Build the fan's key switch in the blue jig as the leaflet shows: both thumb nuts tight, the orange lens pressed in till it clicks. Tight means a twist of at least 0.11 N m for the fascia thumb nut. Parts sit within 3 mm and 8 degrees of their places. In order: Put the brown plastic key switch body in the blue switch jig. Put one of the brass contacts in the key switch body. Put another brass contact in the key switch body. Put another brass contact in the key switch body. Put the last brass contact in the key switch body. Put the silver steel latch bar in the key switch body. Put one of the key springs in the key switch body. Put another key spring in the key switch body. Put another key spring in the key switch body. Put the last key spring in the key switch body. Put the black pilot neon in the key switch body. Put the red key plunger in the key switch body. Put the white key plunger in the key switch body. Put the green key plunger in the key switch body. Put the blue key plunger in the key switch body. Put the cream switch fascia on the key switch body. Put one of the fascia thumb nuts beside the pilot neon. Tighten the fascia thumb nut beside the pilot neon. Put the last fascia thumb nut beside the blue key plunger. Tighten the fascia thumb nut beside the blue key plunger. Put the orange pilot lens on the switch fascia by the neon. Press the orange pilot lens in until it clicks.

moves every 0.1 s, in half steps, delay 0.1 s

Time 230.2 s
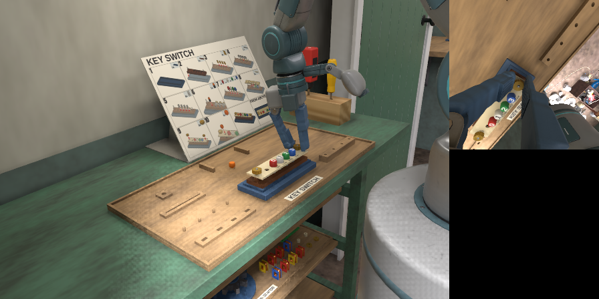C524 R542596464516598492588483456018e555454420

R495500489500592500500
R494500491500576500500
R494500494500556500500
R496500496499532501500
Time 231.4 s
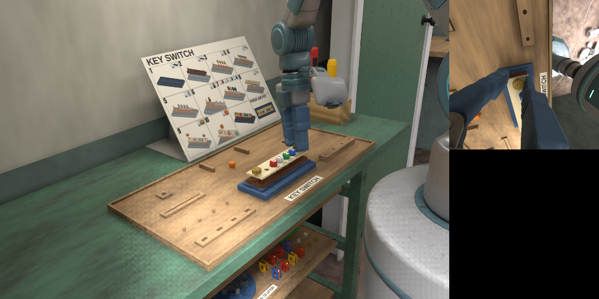C524 R541596462506598483536482408029e558455422

hold
R501496499
R501484496
R496468496500500500500
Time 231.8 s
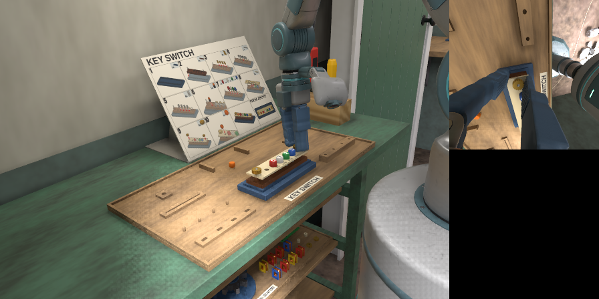C524 R541596462506598483535482408029e558455422

R483456497499496499500
R458466502497488497500
R421490507494480497500
R398514510492474497500
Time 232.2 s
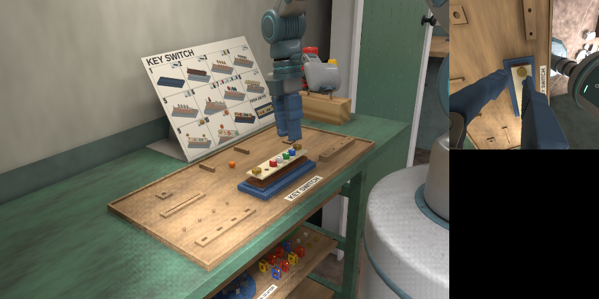C524 R534589463508598482541481411029e557452418

R392526509490472496500
R401528507493474496500
R414528506494476497500
R431524506496480499500
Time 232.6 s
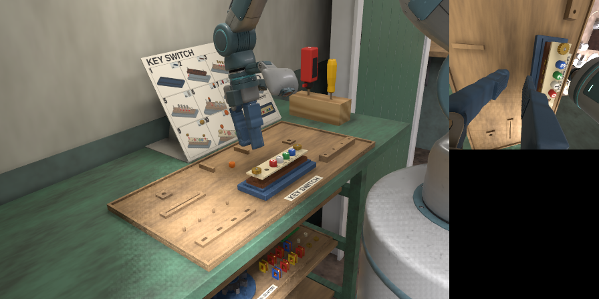C524 R512594465516596479556473422029e542463422

R448524506497486500500
R465520504500492500500
R482516501500496500500
R493510498
